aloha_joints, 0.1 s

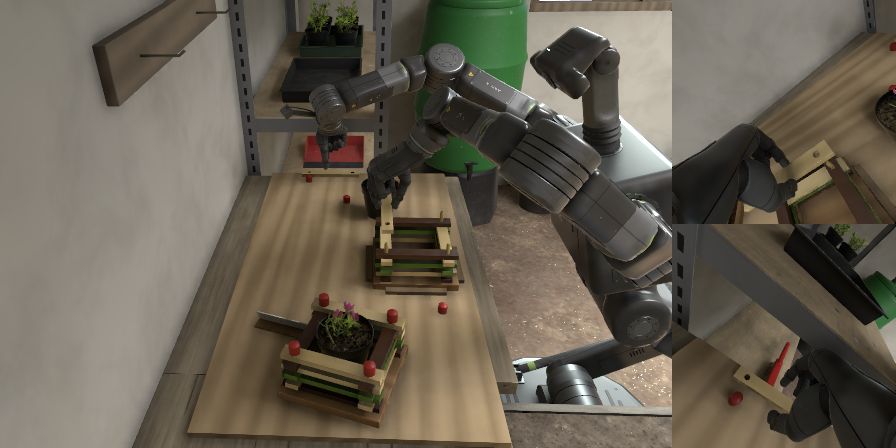R joints 134 29 -130 66 -90 96 -62, 645 -362 67, 0 0 -100, -2 -100 0, 21, tips 15 22 125, 16 72 126, 7 44 74, -10 40 66, -22 39 60. L joints 149 23 -107 109 92 -74 84, 503 28 159, 0 0 -100, -100 2 0, 8, tips 15 -32 124, 16 -63 126, 6 -45 63, -10 -42 56, -22 -42 50. Torso joints 120. Base. Camera 564 981 709, 4 -85 -53, -100 -3 -2
[2.609, 0.405, -1.860, 1.909, 1.598, -1.297, 1.465, 0.08, 0.015, -0.032, 0.124, 0.016, -0.063, 0.126, 0.006, -0.045, 0.063, -0.010, -0.042, 0.056, -0.022, -0.042, 0.050, 2.340, 0.507, -2.270, 1.156, -1.564, 1.680, -1.087, 0.22, 0.015, 0.022, 0.125, 0.016, 0.072, 0.126, 0.007, 0.044, 0.074, -0.010, 0.040, 0.066, -0.022, 0.039, 0.060, 0.120, 0.000, 0.000, 0.000]

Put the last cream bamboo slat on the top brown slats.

[2.579, 0.395, -1.885, 1.944, 1.546, -1.278, 1.516, 0.00, 0.017, -0.047, 0.119, 0.018, -0.046, 0.120, 0.006, -0.045, 0.063, -0.011, -0.043, 0.055, -0.022, -0.042, 0.050, 2.292, 0.541, -2.246, 1.170, -1.612, 1.659, -1.072, 0.22, 0.016, 0.022, 0.125, 0.016, 0.072, 0.126, 0.007, 0.044, 0.074, -0.010, 0.040, 0.066, -0.021, 0.039, 0.059, 0.120, 0.000, 0.000, 0.000]
